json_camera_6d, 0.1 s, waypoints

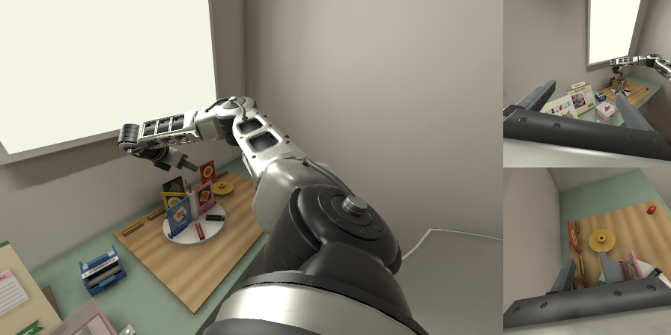R -217 -6 669, 40 33 86, 82 29 -49, 44. L -329 138 -186, -30 -35 89, 94 6 34, 110. Base. Head -70 28. Camera 472, 0 -88 -47
{"right": {"position": [-0.217, -0.006, 0.669], "rotation": [0.407, -0.900, 0.155, 0.823, 0.287, -0.490], "gripper": 0.044}, "left": {"position": [-0.329, 0.138, -0.186], "rotation": [0.179, -0.933, -0.312, 0.937, 0.065, 0.344], "gripper": 0.110}, "base": [0.000, 0.000, 0.000], "head": [-1.229, 0.494]}

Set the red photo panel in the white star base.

{"right": {"position": [-0.208, -0.014, 0.695], "rotation": [0.412, -0.901, 0.134, 0.820, 0.303, -0.486], "gripper": 0.044}, "left": {"position": [-0.329, 0.138, -0.185], "rotation": [0.181, -0.931, -0.316, 0.941, 0.071, 0.331], "gripper": 0.110}, "base": [0.000, 0.000, 0.000], "head": [-1.227, 0.495]}
